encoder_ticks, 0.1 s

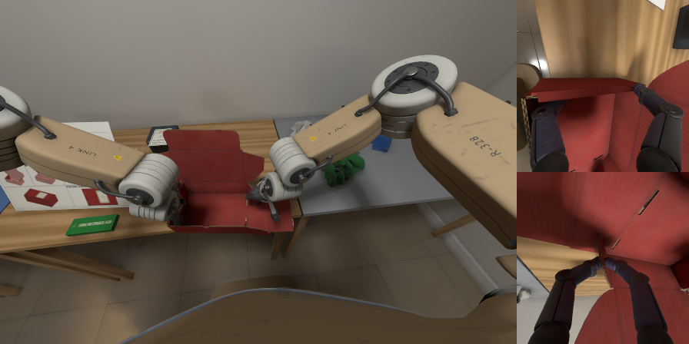R joints 97 2 -123 105 -49 -31 86, 411 -41 855, 45 21 -87, -24 96 11, 0, tips 0 -6 145, 0 8 146. L joints 99 12 -126 117 -73 -35 20, 408 217 861, 50 16 -85, 86 1 51, 87, tips 0 55 145, 0 -49 147. Torso joints 510. Base. Head -7 51. Camera 93 -9 1374, 63 -8 -77, -12 -99 0
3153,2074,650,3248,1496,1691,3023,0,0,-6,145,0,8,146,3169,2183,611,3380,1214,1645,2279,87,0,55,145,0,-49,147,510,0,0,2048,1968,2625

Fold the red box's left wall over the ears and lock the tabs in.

3152,2074,650,3246,1496,1692,3024,0,0,14,134,0,-23,127,3161,2194,614,3354,1242,1668,2218,69,0,45,146,0,-39,147,509,0,0,2048,1968,2625
